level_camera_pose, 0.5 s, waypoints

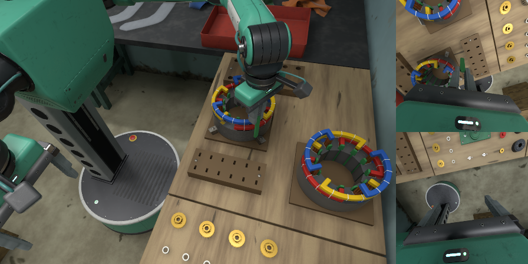R -277 368 138, 0 100 0, -32 0 -95, 110. L 99 496 396, 1 100 -1, -78 0 -63, 12. Base. Camera 729, -8 81 58, 100 9 0
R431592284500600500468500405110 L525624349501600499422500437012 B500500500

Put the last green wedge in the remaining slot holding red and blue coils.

L525628378500600500402500478007
